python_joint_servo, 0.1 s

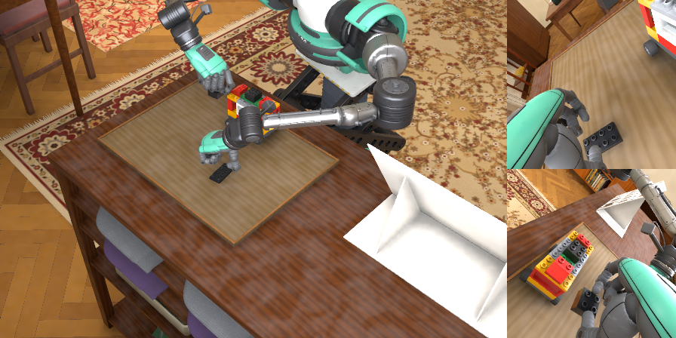R joints 111 18 -76 80 118 -79 -47, 504 75 956, 2 1 -100, -35 94 1, 16, tips 17 25 107, 17 67 108, 7 45 63, -10 42 56, -22 42 51. L joints 117 60 -100 88 122 -62 -48, 589 225 858, 0 0 -100, -35 94 0, 23, tips 17 -21 106, 17 -73 107, 6 -44 74, -10 -40 66, -21 -39 59. Torso joints 126. Base. Camera 1163 1217 1969, -40 -59 -70, -82 57 -1
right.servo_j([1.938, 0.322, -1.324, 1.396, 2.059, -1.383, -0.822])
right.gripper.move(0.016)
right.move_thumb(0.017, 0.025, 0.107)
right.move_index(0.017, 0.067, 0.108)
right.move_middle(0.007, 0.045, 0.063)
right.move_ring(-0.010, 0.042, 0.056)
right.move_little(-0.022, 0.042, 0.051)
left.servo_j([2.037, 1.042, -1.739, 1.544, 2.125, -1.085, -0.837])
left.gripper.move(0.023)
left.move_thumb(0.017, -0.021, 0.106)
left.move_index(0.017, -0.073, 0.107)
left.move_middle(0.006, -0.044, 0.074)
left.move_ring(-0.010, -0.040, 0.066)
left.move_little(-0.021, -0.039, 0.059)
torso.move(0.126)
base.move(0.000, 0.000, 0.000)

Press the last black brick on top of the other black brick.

right.servo_j([2.007, 0.311, -1.333, 1.484, 2.079, -1.327, -0.669])
right.gripper.move(0.001)
right.move_thumb(0.017, 0.031, 0.104)
right.move_index(0.019, 0.059, 0.106)
left.servo_j([2.034, 1.041, -1.756, 1.541, 2.125, -1.063, -0.853])
left.move_index(0.017, -0.072, 0.108)
left.move_ring(-0.010, -0.040, 0.065)
left.move_little(-0.021, -0.039, 0.060)
torso.move(0.124)
